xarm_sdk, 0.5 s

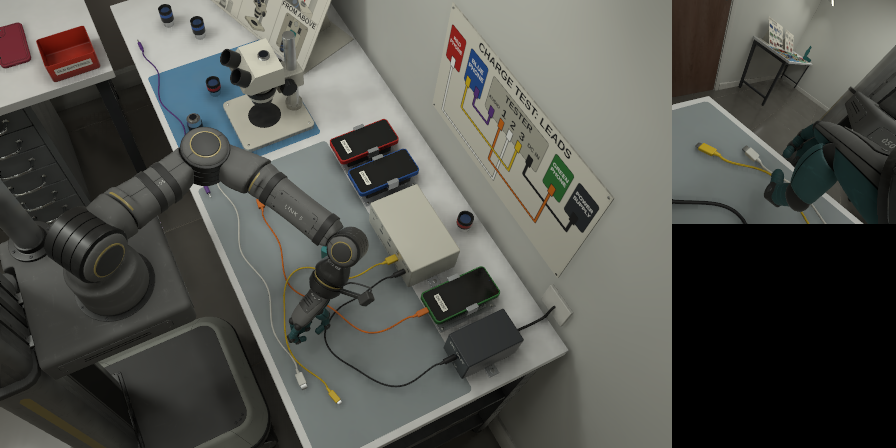R 362 -220 90, -3 -25 -97, -100 -7 5, 10, tips 15 23 90, 15 56 91, 5 37 62. Base. Camera 215 -637 1300, 22 45 -87, 90 -43 0
arm.set_servo_cartesian([362.0, -220.2, 89.5, 177.2, -14.4, -85.4])
arm.set_gripper_position(110)
arm.move_thumb(14.6, 23.2, 90.1)
arm.move_index(14.5, 55.8, 91.4)
arm.move_middle(5.1, 36.6, 62.0)
base.move(0.0, 0.0, 0.0)

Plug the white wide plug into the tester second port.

arm.set_servo_cartesian([318.6, -229.3, 46.9, 178.2, -14.3, -92.9])
arm.set_gripper_position(111)
arm.move_thumb(14.2, 23.1, 90.1)
arm.move_index(14.5, 56.0, 91.7)
arm.move_middle(5.3, 36.4, 62.0)
